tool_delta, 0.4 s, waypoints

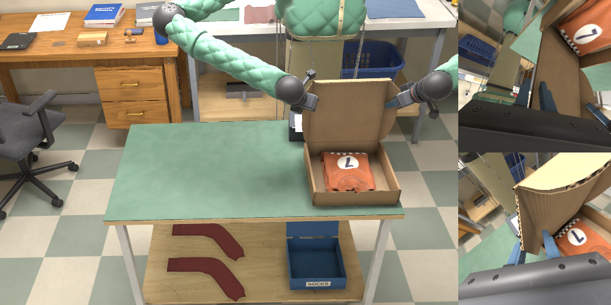R 235 923 1401, 38 70 60, 85 0 -53, 32. L 524 922 1398, -37 70 61, -85 0 -52, 19. Base. Camera 1165, -2 62 78, 100 4 0

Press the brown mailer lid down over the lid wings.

R500500500500500501502 L501500500500500500515 B500500500
